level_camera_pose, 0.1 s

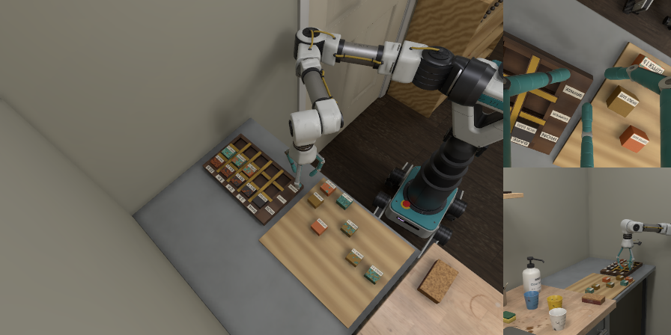R 54 1073 562, 0 100 0, 66 0 -75, 52, tips 0 -32 199, 28 16 199, -28 16 199. Base. Camera 1145, -10 87 49, 99 11 0
R513768390500600500566500425052t500500500i500500500m500500500 B500500500

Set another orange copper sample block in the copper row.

R530768386501600500566499424052i501500500
